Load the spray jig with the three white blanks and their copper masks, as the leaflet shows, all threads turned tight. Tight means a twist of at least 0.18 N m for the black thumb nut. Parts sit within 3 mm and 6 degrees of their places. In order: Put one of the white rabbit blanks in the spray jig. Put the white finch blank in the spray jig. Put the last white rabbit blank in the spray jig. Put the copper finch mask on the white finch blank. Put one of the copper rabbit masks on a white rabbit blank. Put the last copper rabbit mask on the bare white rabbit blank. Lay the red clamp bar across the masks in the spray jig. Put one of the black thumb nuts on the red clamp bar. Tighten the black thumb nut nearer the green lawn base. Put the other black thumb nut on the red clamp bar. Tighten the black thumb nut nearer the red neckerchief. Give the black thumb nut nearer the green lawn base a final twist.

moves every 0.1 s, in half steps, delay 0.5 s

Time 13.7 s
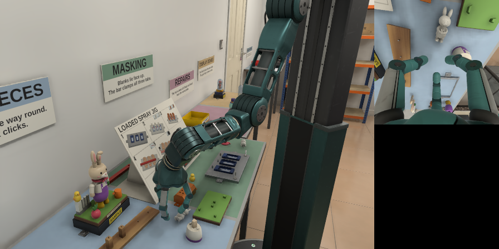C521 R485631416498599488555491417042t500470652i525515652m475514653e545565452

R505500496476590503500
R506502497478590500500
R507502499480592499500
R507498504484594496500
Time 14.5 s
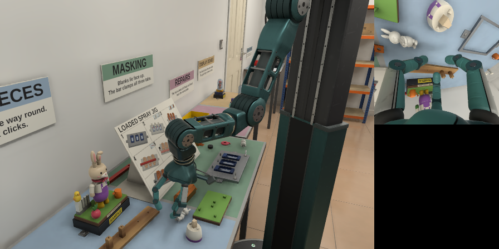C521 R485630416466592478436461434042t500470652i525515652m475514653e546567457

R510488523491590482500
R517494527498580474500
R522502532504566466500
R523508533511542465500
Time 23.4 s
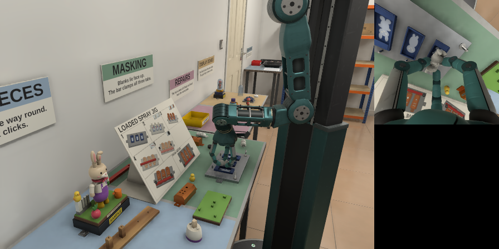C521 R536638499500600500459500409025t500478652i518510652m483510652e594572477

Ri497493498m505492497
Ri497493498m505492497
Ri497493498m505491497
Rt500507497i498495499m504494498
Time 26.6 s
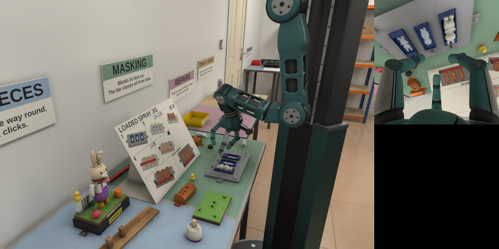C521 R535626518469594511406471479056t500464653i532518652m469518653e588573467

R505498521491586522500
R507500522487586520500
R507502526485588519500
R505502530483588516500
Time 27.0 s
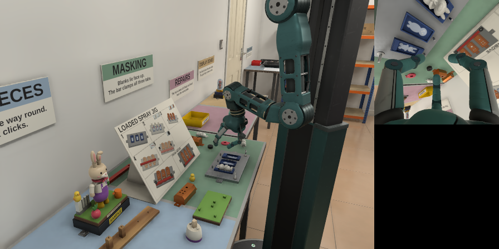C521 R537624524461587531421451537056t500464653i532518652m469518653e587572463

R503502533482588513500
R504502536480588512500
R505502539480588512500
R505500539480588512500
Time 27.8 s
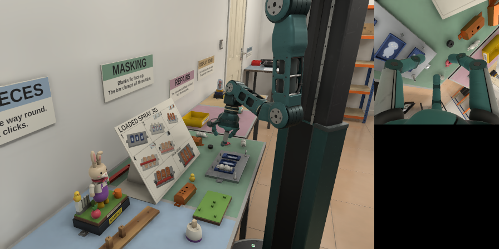C521 R540625537495590544528459587056t500464653i532518652m469518653e579574470

R502506535490588519500
R504506536492588520500
R506508532491586522500
R505510530491584522500
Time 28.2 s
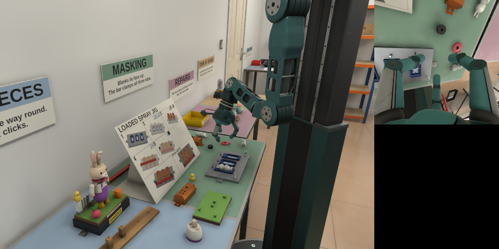C521 R541625544510595530580475555056t500464653i532518652m469518653e575575477

R505510530492580520500
R504508527493570517500
R503506520495554513500
R502506513495536509500
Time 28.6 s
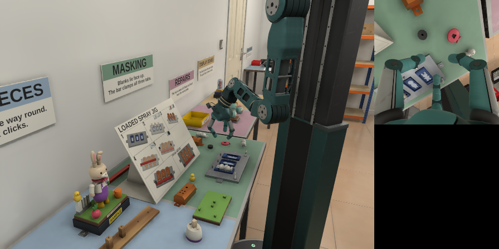C521 R541627551510598515599491496056t500464653i532518652m469518653e574575480

R502504505497518505500
hold
hold
hold
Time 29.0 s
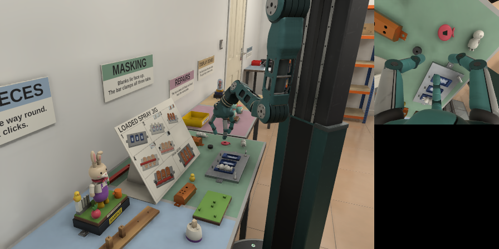C521 R542628557502600506585501448056t500464653i532518652m469518653e574575481

B500500499
B502500492
B506500478
B510500463
B513499450
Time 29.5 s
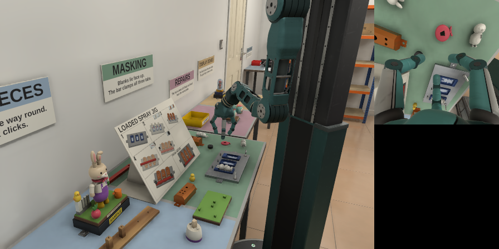C521 R542629558500600504581503441056t500464653i532518652m469518653e574575481

B515499440
R499500502500502500500 B517499432
B518499428
R502500501 B519499424
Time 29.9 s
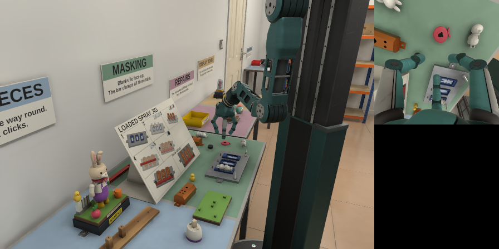C521 R544629559500600505577503437056t500464653i532518652m469518653e571575481

B519499426
B518499430
B517499437
B514499446
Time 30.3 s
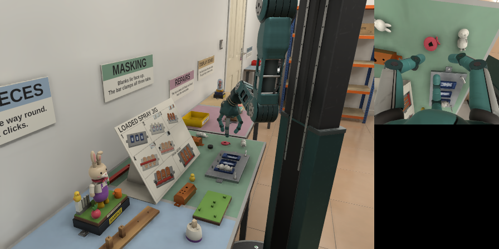C521 R553629565501600504563503422056t500464653i532518652m469518653e564575483

B511499458
B507500472
B503500487
R498500499500498500500
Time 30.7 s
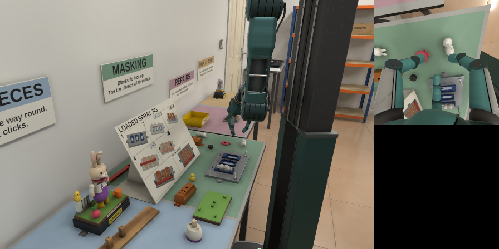C521 R562629569502600504545503411056t500464653i532518652m469518653e556575486

hold
hold
hold
R509508500496504503500
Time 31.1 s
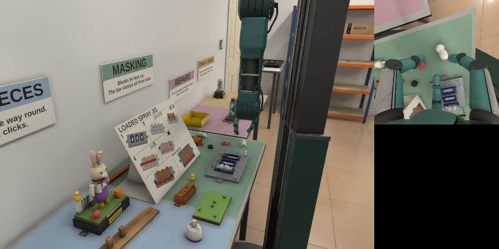C521 R567629570502600504537503407056t500464653i532518652m469518653e553575488

R516516499493508505500
R514512499494506503500
hold
hold
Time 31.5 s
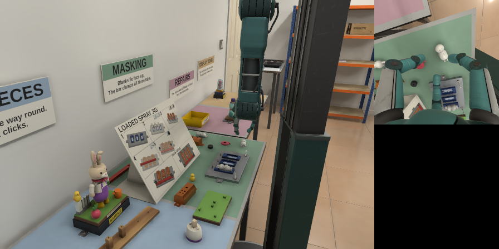C521 R567629570502600504538503408056t500464653i532518652m469518653e553575488

hold
R500518500t500503500i498499500m503498500
R500536500500498500500t500505500i496498500m504498500
R500546500
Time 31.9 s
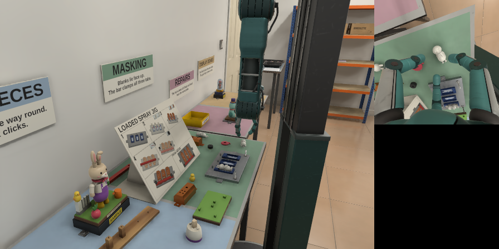C521 R569631570500600500534500406056t500464653i532518652m469518653e554575490

R500546500t500503499i496498499m505497499
R500544500t500501500i499499500m501500500
R500536500
R500522500
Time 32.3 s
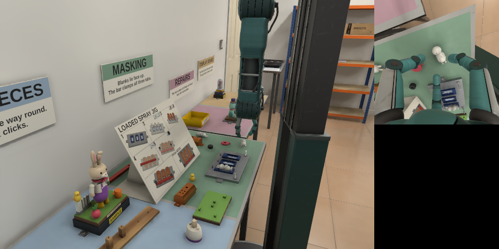C521 R569635569500600500535500406051t500466653i530517652m471517653e554575490

hold
hold
hold
Rt500506500i496497500m505497500
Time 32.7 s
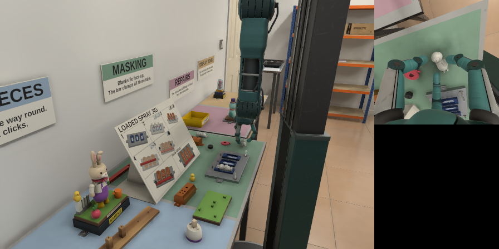C521 R569644570500600500535500406046t500469652i528516652m474515653e555574491

Rt500511500i491495500m510494500
Rt500512500i490494500m511494500
Rt500511500i490494500m510494500
Rt500501499i499499499m502499499
Rt500504497i494497496m505497496
Rt500507496i490494494m509495494
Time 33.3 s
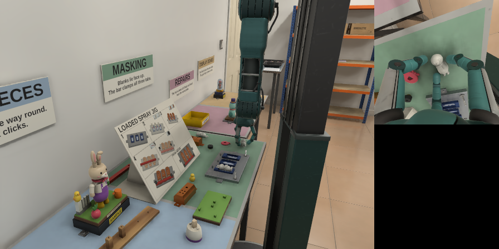C521 R569645570500600500535500406041t500472653i526515652m475514653e555574492

Rt500509496i487493494m511494494
Rm509495496
Ri488493495m507497497
Rt500506497m505498498
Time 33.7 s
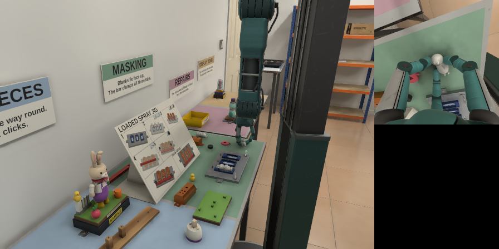C521 R569645570500600500535500406028t500479653i521512653m482511653e555574492

Rm505498498
Ri488492494m505498498
R500488500i488492494m505499498
R500466500i488492494m505499498
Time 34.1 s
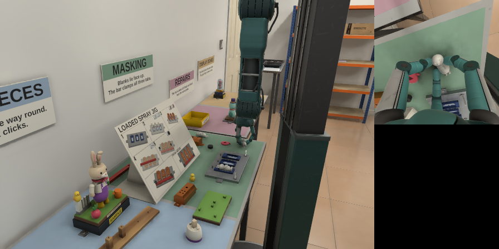C521 R569645570500600500535500406023t500482651i522512652m486508650e555574492

R495440497500498500500i488492494m505499499
R489418492500494500500i487491494m505500499
R463424476499482497500t501505498i487491494m505500499
R428452453497468496500t501505498i488491494m504500498
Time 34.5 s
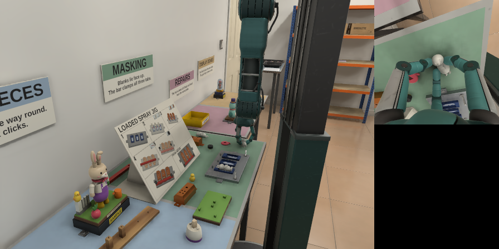C521 R569644570500600500535500406023t500482651i522512653m486508650e555574491

R406480439497460496500t501505498i488491494m504501498
R407496440501460498500t501505498i488491494m504501499
R423502448503468499500t501505498i487490494m504501499
R445502462502476501500t501505498i487490493m504501499
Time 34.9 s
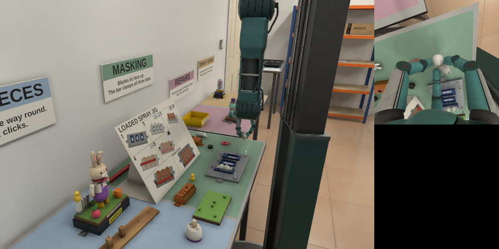C521 R566629567501600500541500409022t500482651i522512652m486508651e553575488

R468500479500486500500t501505498i487490493m504502499
R486500493500494500500t501505498i487490493m504502499
Rt501506498i488490494m503502500
R500500500499500502500t501506498i488490494m503502500
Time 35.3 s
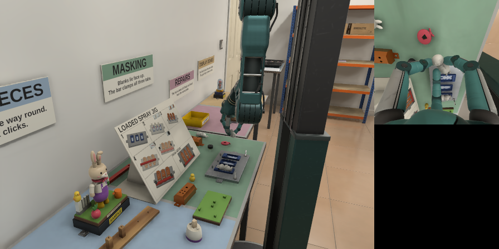C521 R547627555504600501564499423022t500482651i522512652m486508651e552574475

Rt501506497i487490493m504503499
Rt501505498i487489493m504503499
Rt501505498i487489493m504503499 B498500504
Rt501505498i488490494m504503499 B491500515
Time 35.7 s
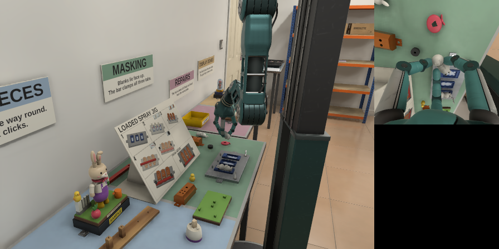C521 R543627552504600502569499428022t500482651i521512652m486508651e553574473

Rt501505498i488490494m504503499 B481500531
Rt501505497i488489493m504503499 B472499546
R505498498t501505497i487489493m504503499 B465498559
Ri488489493m504503499 B459497568
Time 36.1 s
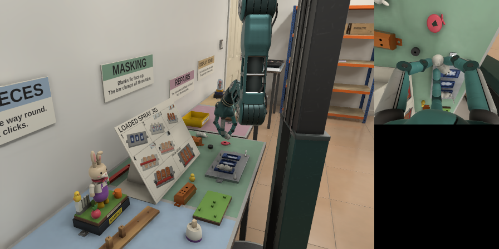C521 R543627552503600502569499428022t500482652i521512652m486508651e553574473

R503500499t501504499i490491495m503503500 B456497571
Rt501503499i491493496m502503500 B457497570
Rt501503499i491492496m502503500 B460497566
Rt501503499i490491495m502503500 B464498559
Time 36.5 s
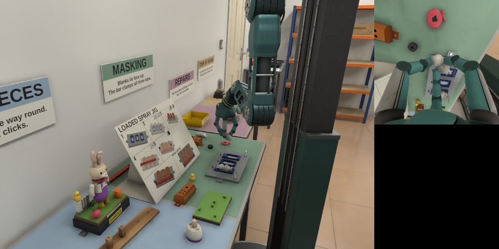C521 R545627548503600502577499437022t500482651i521512652m486508651e565574470

Rt501503499i489491494m502503500 B470499547
Rt501503499i489491494m502503500 B479499533
Rt501503499i489491495m502502500 B490499518
Ri490492496m502502500
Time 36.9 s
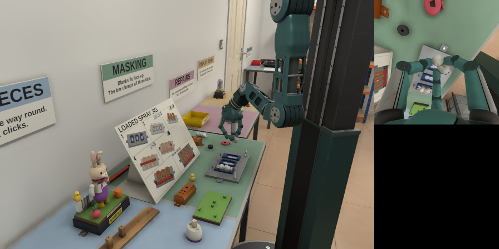C521 R551627540502600503589499454023t500482651i521512652m486508651e586574468

Ri490492495m502502499
R496500500i489491495m502502500
Ri489491495m502502500
Ri489491495m502502500
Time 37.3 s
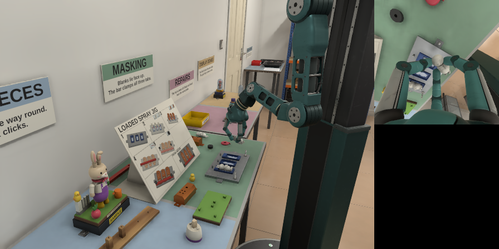C521 R555627537502600503593499464023t500481652i521512652m486508651e597574470

Ri490491495m502502500
Ri490491495m502502500
Ri490491495m502502500
Ri490491494m502502499
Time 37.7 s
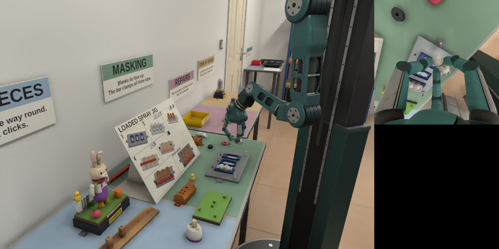C521 R554627537502600503593499464023t500481652i521512652m486508651e597574470

Ri490491494m502502499
R499500497500498500500i490491495m502502500
R492500485500492500500i490492495m502502500
R484500467497482501500i490491495m502502500
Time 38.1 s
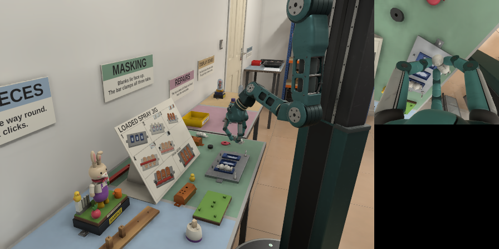C521 R554627537502600503593499464023t500481652i521512652m486508651e597574470

R472498449497472501500i490491495m502502500
R464500436497466501500i490491495m502502500
R460506425496458503500i490491495m502502499
R460514422496454503500i490491495m502502499
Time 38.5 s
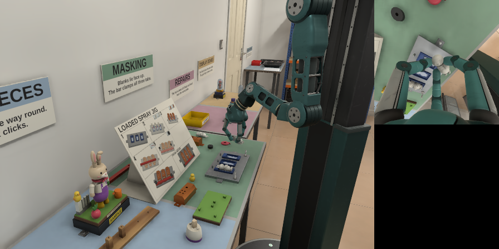C521 R553627536502600503594499466023t500481652i521512652m486508651e597574469

R467526438496460503500t501504498i490491494m502502499
R478536457497472501500t501505498i489490494m503502500
R489538478499486502500t501506497i488489493m505502499
R497532494499496502500t501505498i489490495m503502500
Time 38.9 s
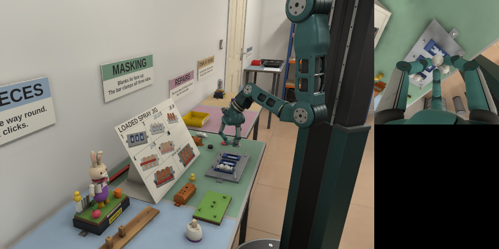C521 R546627523501600501600499491023t500481652i521512652m486508651e602573467

R500518500t501503499i492492496m502502500
R499506502i492492496m502502500
Ri489491495m502502500
Ri489491495m502502500
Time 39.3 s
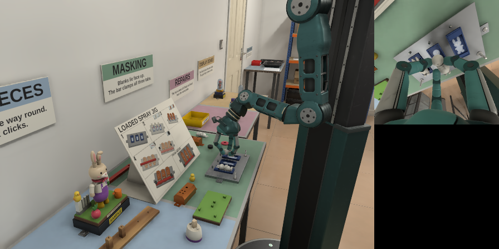C521 R541634513500600501599500512023t500482651i521512652m486508651e605573468

R500500500i489491495m502502500
R498504499500506500500i490491495m502502500
R496512498500512500500i490491495m502502500
R496518498i490491495m502503500
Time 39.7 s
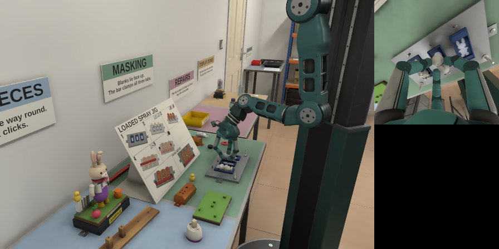C521 R541637513500600500599500512023t500481652i521512652m486508651e604573468

R498520499i490491495m502503500
R499516502i490491495m502503500
R500512500i490491495m502503500
Ri490491495m502503500
Ri490491495m502503499
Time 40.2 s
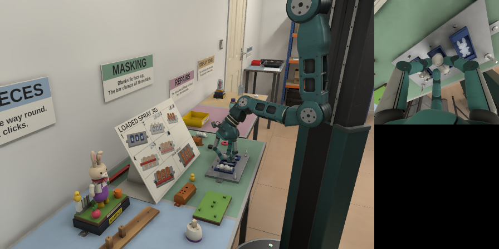C521 R540639513500600500600500507023t500481652i521512652m486508652e605573468

Ri491491495m502503499
Ri490491495m502502499
Rt500503499i493494497m502502500
Rt500501499i498498499m501500500
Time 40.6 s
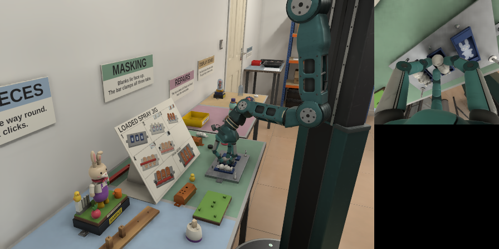C521 R540641513500600500600500507023t500481652i521512652m486508651e604573469

R500498500t500499500i501500500m499500500
Rt500498500i501501500m498501500
Rt500498500m497502500
Rt500497500i501501499
Rt500493500i505503500m493504501
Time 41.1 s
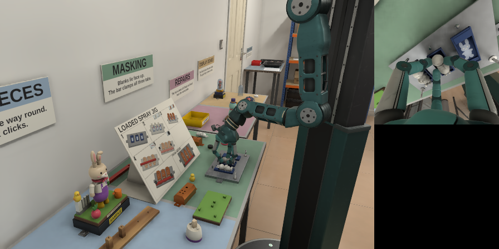C521 R540642513500600500600500507023t500481652i521512652m485508651e604573469

Rt500487500i510506500m488507501
Rt500487500m487507501
Rt500492501i505503500
Ri501500500
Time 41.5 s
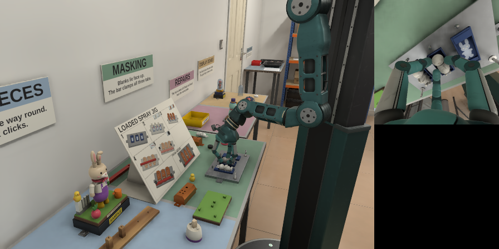C521 R540641513500600500600500507028t500479652i523513653m484510651e604573469

Rt500499500
hold
hold
R500496500
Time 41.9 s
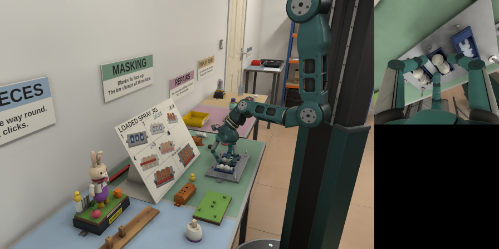C521 R540641513500600500600500507052t500466652i532518652m472516652e604573469

R500480500
R500462504
R498448517502502501500
R492444537
R486452565504502505500
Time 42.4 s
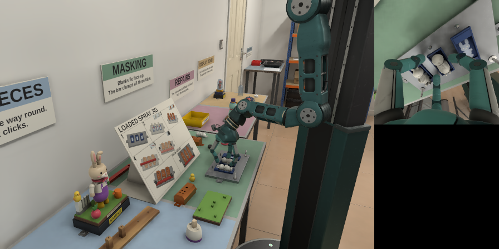C521 R540641513500600500600500507056t500464652i532518652m469518652e604573468

R481464587505504507500
R481474587506504510500
R485480576508502511500
R489484555509502509500
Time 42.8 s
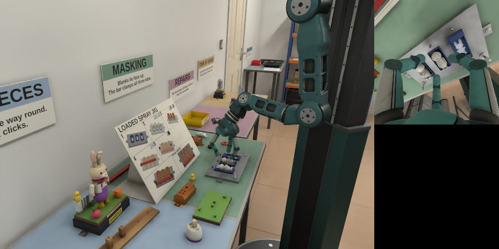C521 R540631517499600501600501506056t500464652i532518652m469518652e603573469

R492488537507502508500
R497492519
hold
hold
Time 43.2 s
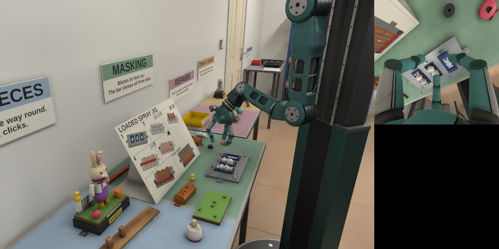C521 R536625534492600506600508504056t500464652i532518652m469518652e594575477

hold
B503500495
B511500483
B521499469
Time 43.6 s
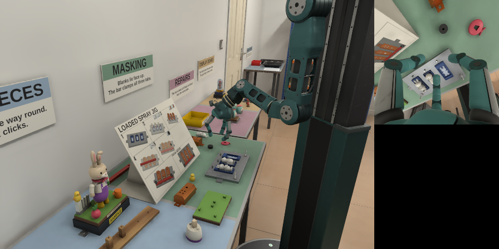C521 R535623540489599509599511504056t500464652i532518652m469518652e593575479

B531499459
B539499453
B544499445
R497502501 B546499439
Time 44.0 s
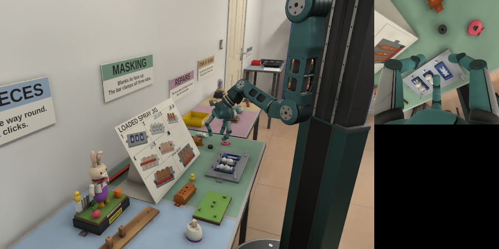C521 R535623541489599509599511500056t500464652i532518652m469518652e591575479

B545499438
B540499442
B534500451
B525500464
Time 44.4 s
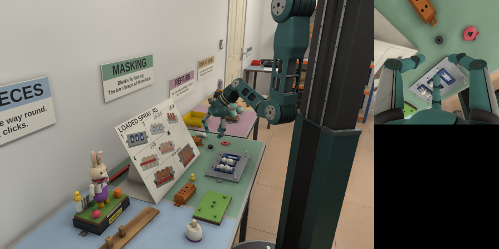C521 R529623549491599511598511484056t500464652i532518652m469518652e574575479

B515501478
hold
R504498497
hold
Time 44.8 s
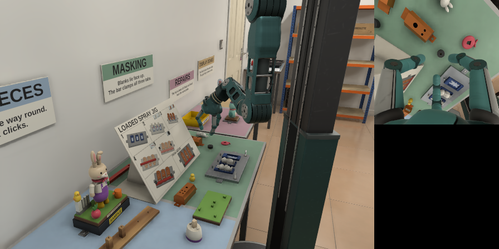C521 R524623559493599512594511466056t500464652i532518652m469518652e556575481

hold
hold
hold
hold
